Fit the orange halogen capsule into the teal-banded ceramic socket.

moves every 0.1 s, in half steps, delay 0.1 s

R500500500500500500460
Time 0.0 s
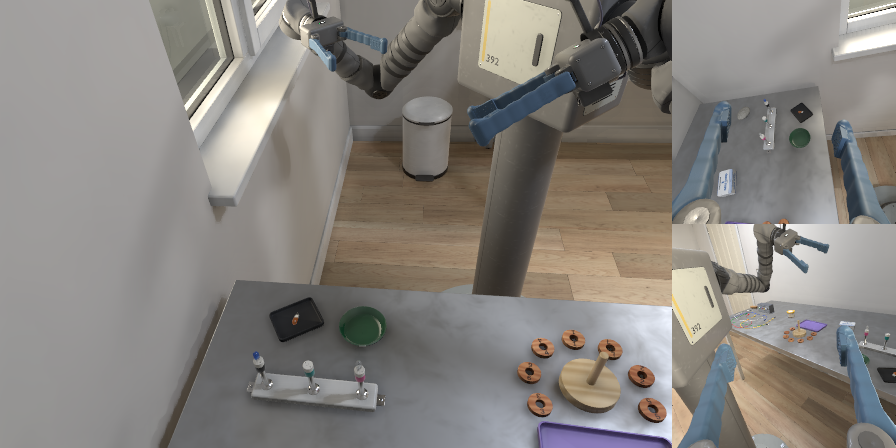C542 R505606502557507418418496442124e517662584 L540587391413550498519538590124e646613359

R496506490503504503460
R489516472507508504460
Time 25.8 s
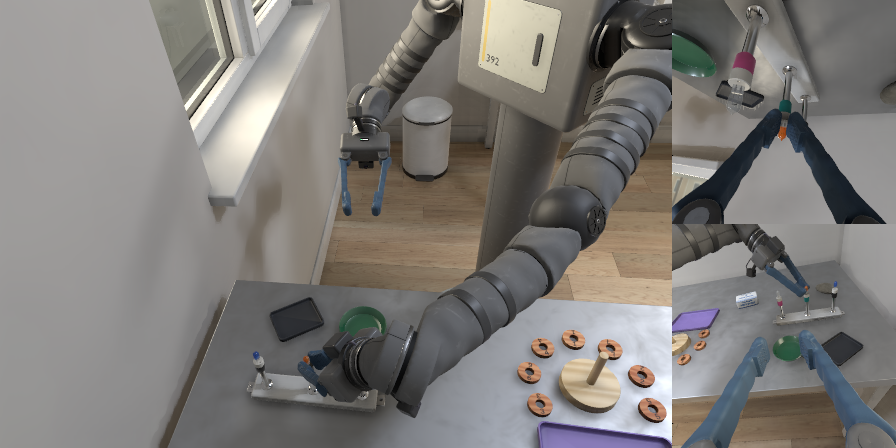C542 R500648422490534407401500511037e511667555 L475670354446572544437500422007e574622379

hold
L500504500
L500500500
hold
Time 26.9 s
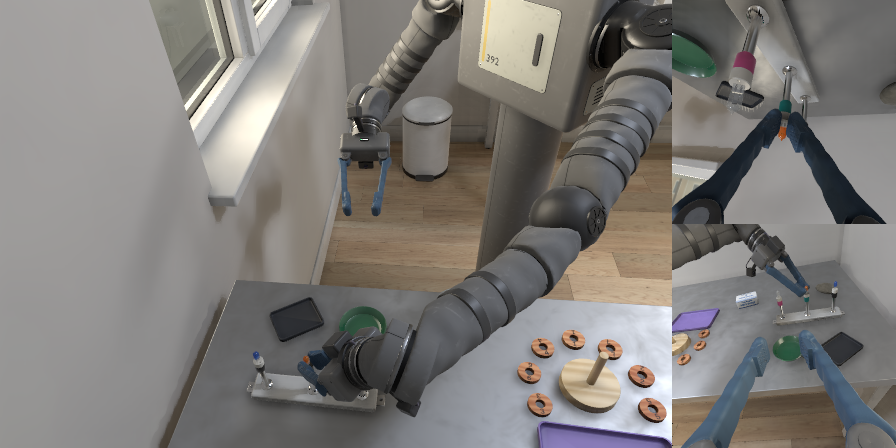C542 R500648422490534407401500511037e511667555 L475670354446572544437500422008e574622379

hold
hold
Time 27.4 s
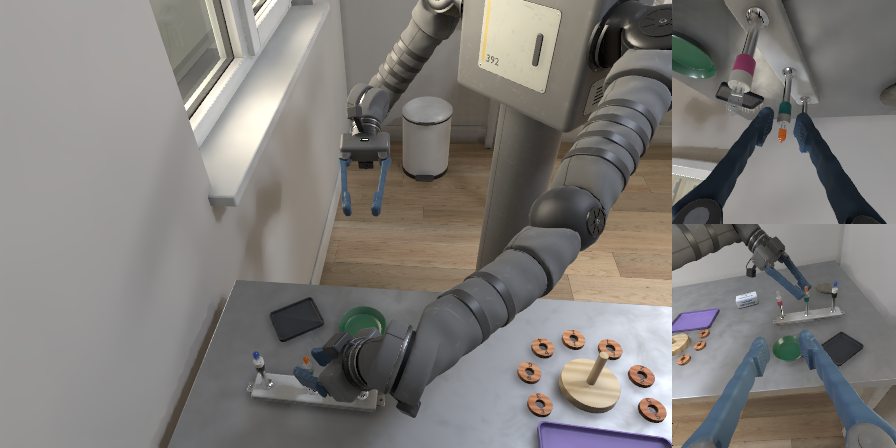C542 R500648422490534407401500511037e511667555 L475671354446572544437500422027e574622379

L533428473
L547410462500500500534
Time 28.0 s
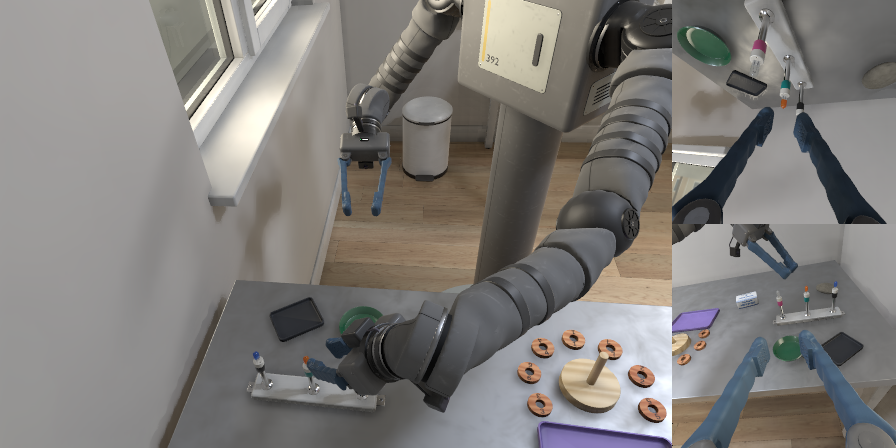C542 R500648422490534407401500511037e511667555 L484654347446572543437499422028e583619372

L521468485
L510486493
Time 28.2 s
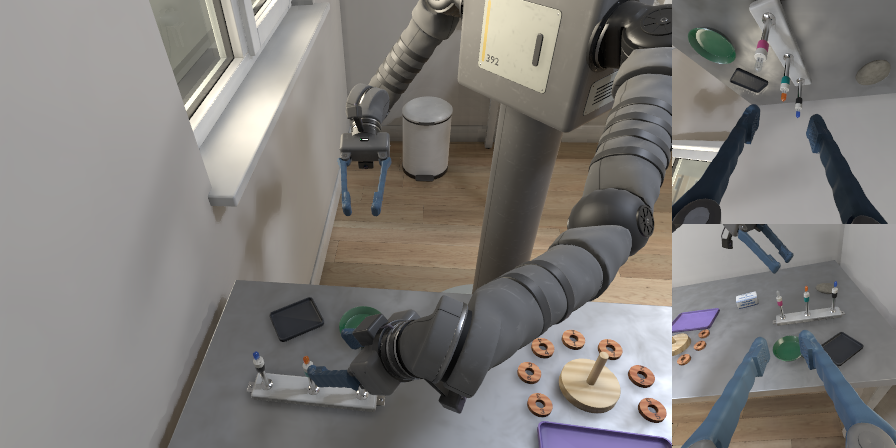C542 R500648422490534407401500511037e511667555 L488649344446572543437499422061e585616370

hold
hold
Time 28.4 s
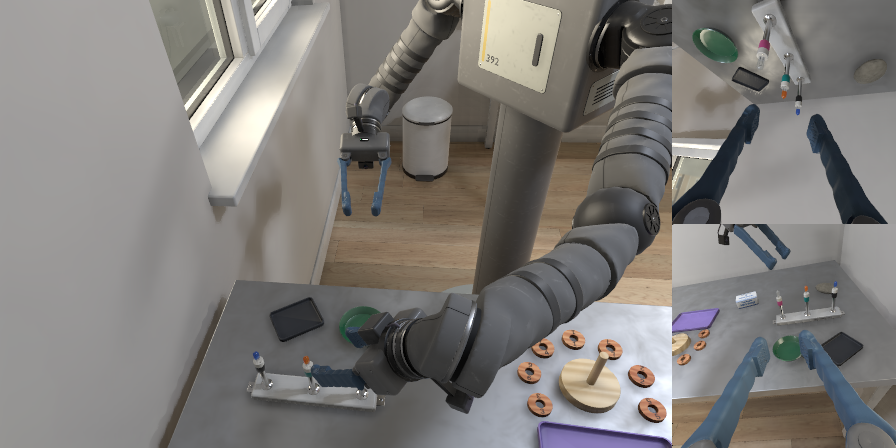C542 R500648422490534407401500511037e511667555 L489647343446572543437500422061e586616369

hold
L500500500
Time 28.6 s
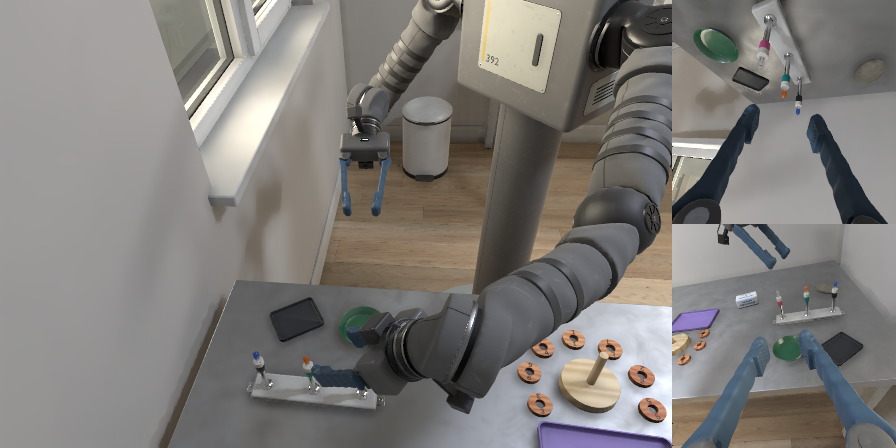C542 R500648422490534407401500511037e511667555 L489647343446572543437500422061e586615369

hold
hold
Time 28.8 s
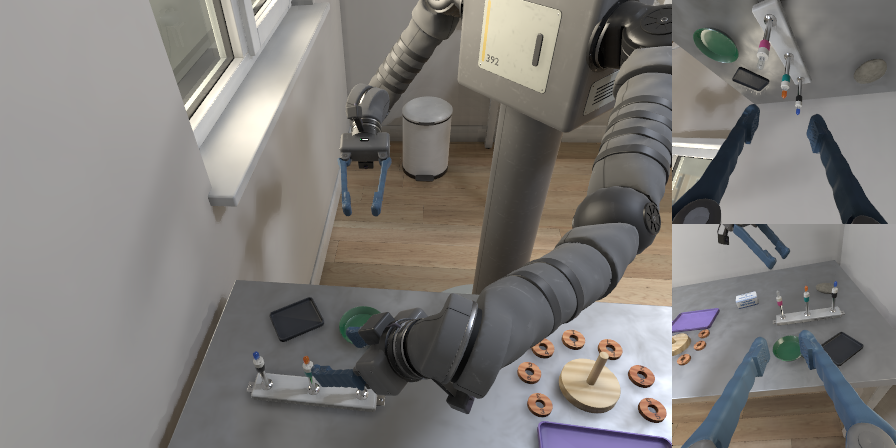C542 R500648422490534407401500511037e511667555 L489647343446572543437500422061e586615369

hold
hold
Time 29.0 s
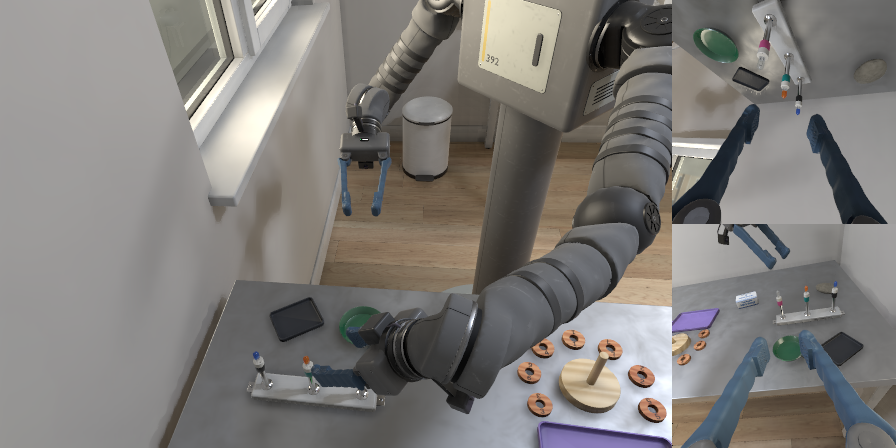C542 R500648422490534407401500511037e511667555 L489647343446572543437500422061e586615369

hold
hold
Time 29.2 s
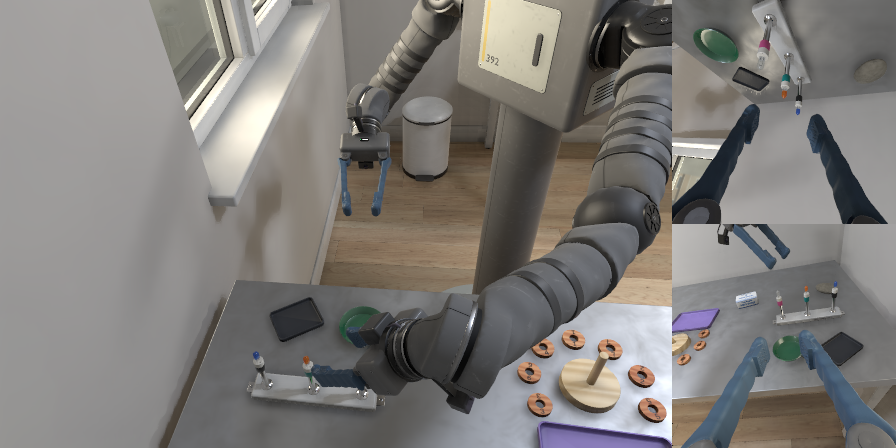C542 R500648422490534407401500511037e511667555 L489647343446572543437500422061e586615369

done
